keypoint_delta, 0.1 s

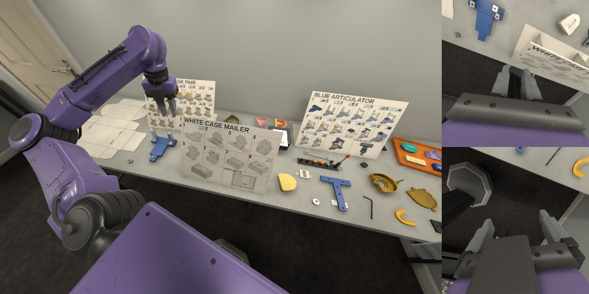R 520 420 35, 0 100 0, 96 0 27, 94. L -191 349 440, 0 100 -2, 100 0 -2, 27. Base. Head 29 52. Camera 674, 0 79 62, 100 0 0

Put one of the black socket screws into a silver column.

R500500500 L513480484498500500499500510 B500500500
